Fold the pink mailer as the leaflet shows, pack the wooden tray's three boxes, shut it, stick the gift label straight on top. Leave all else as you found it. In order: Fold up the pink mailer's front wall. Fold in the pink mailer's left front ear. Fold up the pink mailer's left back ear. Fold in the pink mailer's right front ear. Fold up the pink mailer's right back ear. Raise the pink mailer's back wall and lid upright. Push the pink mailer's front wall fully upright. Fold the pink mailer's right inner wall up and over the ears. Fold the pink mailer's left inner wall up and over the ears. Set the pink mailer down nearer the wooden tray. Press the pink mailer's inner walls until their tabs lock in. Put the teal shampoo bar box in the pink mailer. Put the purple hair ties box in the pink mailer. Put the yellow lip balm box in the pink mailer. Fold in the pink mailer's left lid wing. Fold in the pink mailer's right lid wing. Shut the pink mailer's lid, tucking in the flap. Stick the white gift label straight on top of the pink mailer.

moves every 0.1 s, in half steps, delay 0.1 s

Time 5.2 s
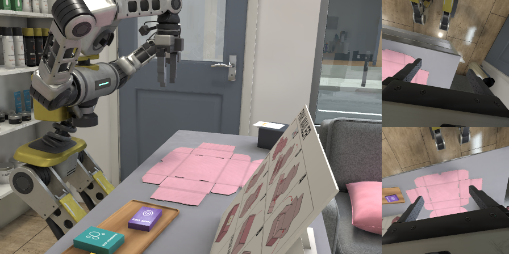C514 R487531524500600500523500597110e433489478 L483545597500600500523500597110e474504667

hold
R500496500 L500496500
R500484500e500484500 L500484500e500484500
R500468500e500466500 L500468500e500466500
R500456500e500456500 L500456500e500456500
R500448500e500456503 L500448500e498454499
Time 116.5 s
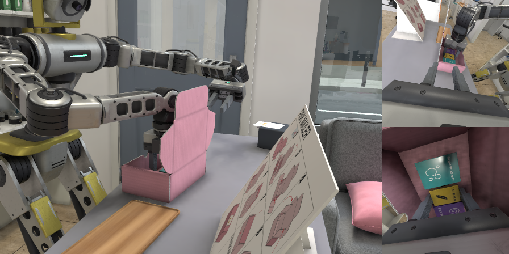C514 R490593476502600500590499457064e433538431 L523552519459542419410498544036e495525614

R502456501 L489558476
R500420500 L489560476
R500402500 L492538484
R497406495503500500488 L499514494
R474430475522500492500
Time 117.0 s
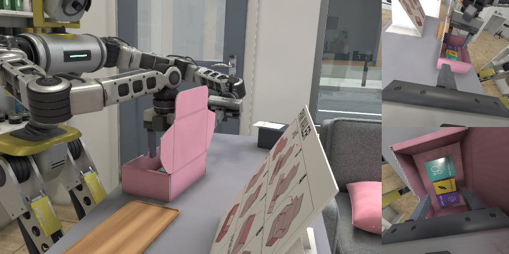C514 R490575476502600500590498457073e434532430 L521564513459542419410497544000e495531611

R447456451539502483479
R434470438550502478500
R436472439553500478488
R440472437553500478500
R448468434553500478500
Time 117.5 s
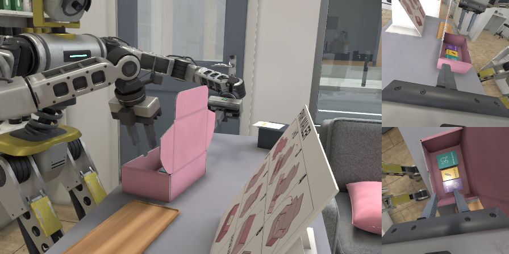C514 R476564463519590539590500456038e406532413 L521565513459542419410497544000e495531611

R483464425550500478500
R520464419545500479500
R545466421540500481500
R556468422539500483497
R561468423538500484500
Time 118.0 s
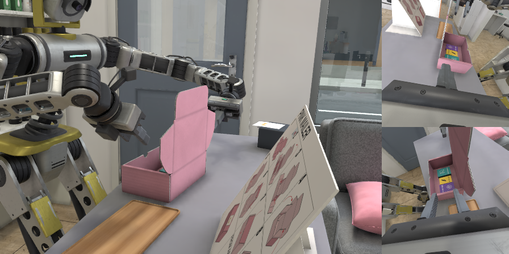C514 R478554442534560572590502456038e387534410 L521564513459542419410497544000e495531611

R558470429534500486500
R536480457520500490500
R513494487
hold
hold
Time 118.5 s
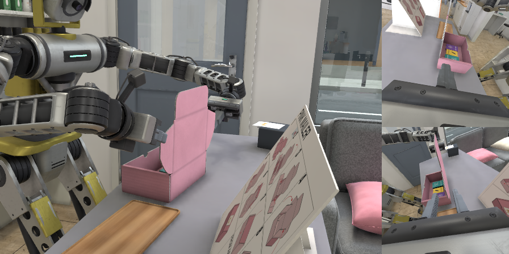C514 R487549429539541582590502456035e400537413 L521564513459542419410498544000e495531611

L500500500
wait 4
L500498500
hold
hold
hold
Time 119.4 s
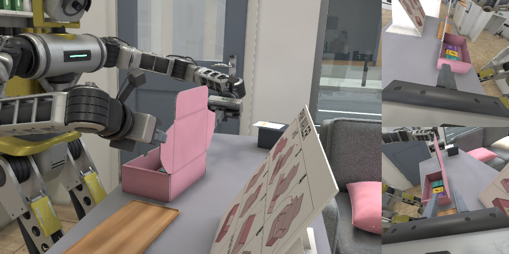C514 R487549430539542582590503456035e400537413 L521564513459542419410497544000e495531611

R519506540 L534500483
R538512581500500497495 L560500466
R545518599 L539500447
R539516589500502497490 L501500440
R524512557 L489498459
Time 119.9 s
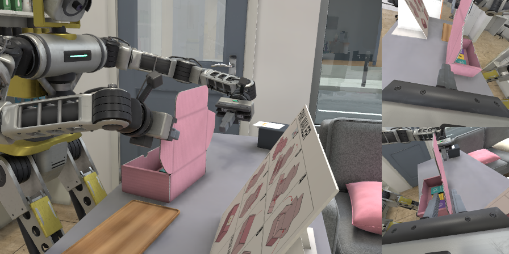C514 R495552446539542582590501456020e403540414 L529564505459542419410497544000e499532600

R510506523498500499480 L496500486
hold
R500500503 L498500503500500500516e501492506
L481500508
L466500514500500500528
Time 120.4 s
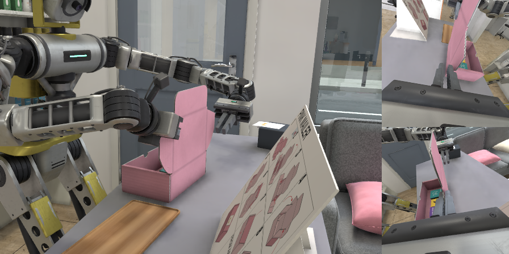C514 R497553451540542582590500456002e404542416 L527564502459542419410498544016e499531597

L463500512
R501498498500502500500 L469500501500500500519
L473500489
L475500483500502500508
L477500474
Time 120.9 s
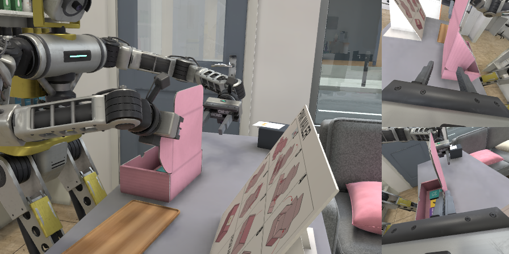C514 R496553452538542583591501458002e405542416 L519564502460542419410498543064e498531604

L478500467498500499497
L483500464
R502500501 L487500462500500497491
L490500464
L486500469498500499487
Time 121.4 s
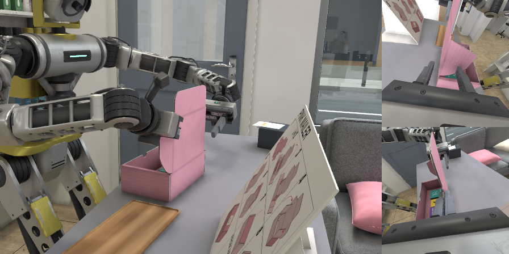C514 R497553451539542582590500456002e404542416 L514564493460543419410499544053e499532600

L487500472
L489500471500498500481
L495500473
L499500479500500500491
L503500487500500500492
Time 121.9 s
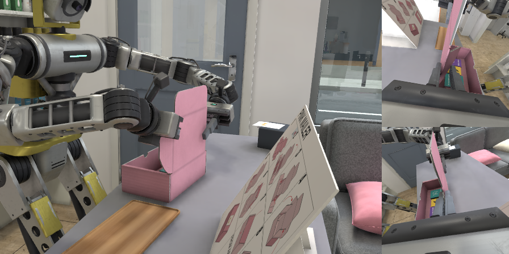C514 R497553451540542582590500456002e404542416 L512564486461543419410500543013e500532595

hold
L501500498
L501500498500500500486
hold
hold
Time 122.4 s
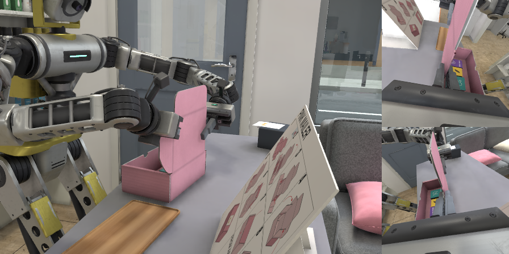C514 R497553451540542582590500456002e404542416 L512564485460543419410500544007e500532593

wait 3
R503498500500502500520
R502494491
R490472464
R477452436501500498490
R477454423
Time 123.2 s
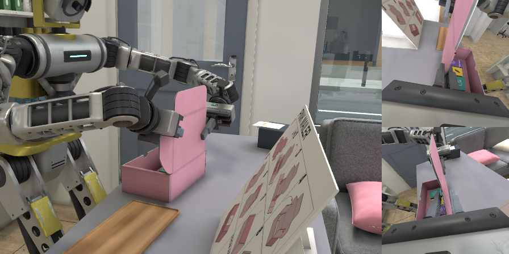C514 R496550448540542582590500456022e404541415 L512564485460543419410500544006e500532593

R487472426500500500488 L500500500
R507502439
R523528457
R521552489
R508558516500500500516
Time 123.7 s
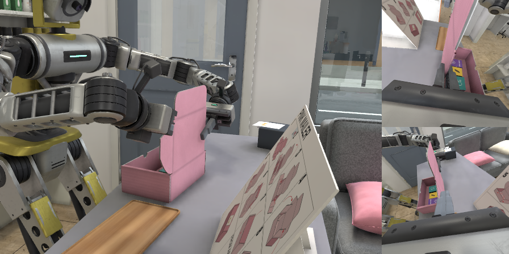C514 R495546430540541582590500456000e408536415 L512564485460543419410500544006e500532593

R479542527
R458514528500500500531
R462500526
R476500524500500500519
R490500525e481498495
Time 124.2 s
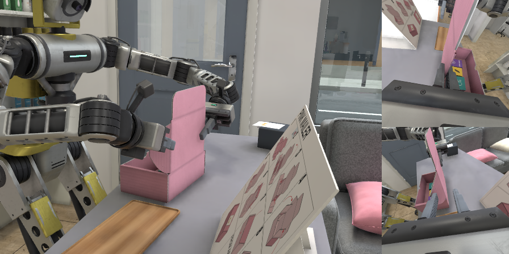C514 R490555436540541582590500456037e400541414 L511564485459543420411500546006e500532592

R499500530499498502508e494496498 L506500499499494502500
R506500535
R512500537500500500497
R517502536
R523500536500500500493
